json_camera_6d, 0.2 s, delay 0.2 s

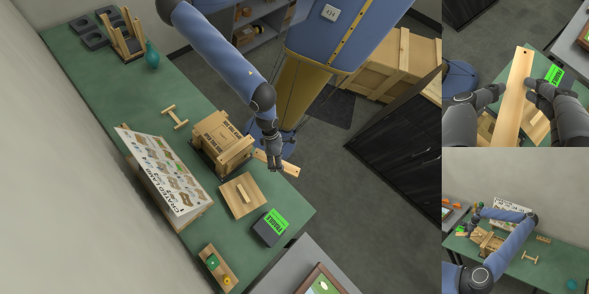R 253 60 871, 36 59 72, -27 81 -52, 36, tips 0 -30 177, 15 25 177, -15 32 179. Base. Camera 1059, 6 -43 -90
{"arm": {"position": [0.253, 0.060, 0.871], "rotation": [0.892, 0.005, -0.453, -0.269, 0.809, -0.522], "gripper": 0.036, "thumb": [0.000, -0.030, 0.177], "index": [0.015, 0.025, 0.177], "middle": [-0.015, 0.032, 0.179]}, "base": [0.000, 0.000, 0.000]}

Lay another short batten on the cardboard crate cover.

{"arm": {"position": [0.223, 0.026, 0.852], "rotation": [0.889, -0.369, -0.271, 0.173, 0.819, -0.547], "gripper": 0.022, "thumb": [0.000, -0.028, 0.176], "index": [0.015, 0.025, 0.178], "middle": [-0.015, 0.026, 0.177]}, "base": [0.000, 0.000, 0.000]}
